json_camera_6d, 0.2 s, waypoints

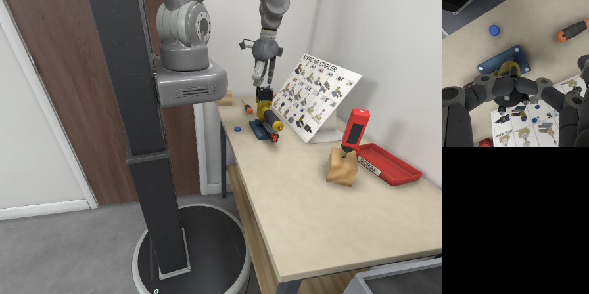R 156 -260 910, -10 81 57, 36 -51 78, 1, tips 0 -14 158, 30 95 176, 0 10 160, -30 95 176. Base. Camera 1295, -1 -84 -54
{"arm": {"position": [0.156, -0.260, 0.910], "rotation": [-0.928, -0.281, 0.244, 0.360, -0.509, 0.782], "gripper": 0.001, "thumb": [0.000, -0.014, 0.158], "index": [0.030, 0.095, 0.176], "middle": [0.000, 0.010, 0.160], "ring": [-0.030, 0.095, 0.176]}, "base": [0.000, 0.000, 0.000]}

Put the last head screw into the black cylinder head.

{"arm": {"position": [0.158, -0.258, 0.909], "rotation": [-0.928, -0.281, 0.244, 0.359, -0.509, 0.782], "gripper": 0.000, "thumb": [0.000, -0.010, 0.155], "index": [0.030, 0.095, 0.176], "middle": [0.000, 0.002, 0.156], "ring": [-0.030, 0.095, 0.176]}, "base": [0.000, 0.000, 0.000]}
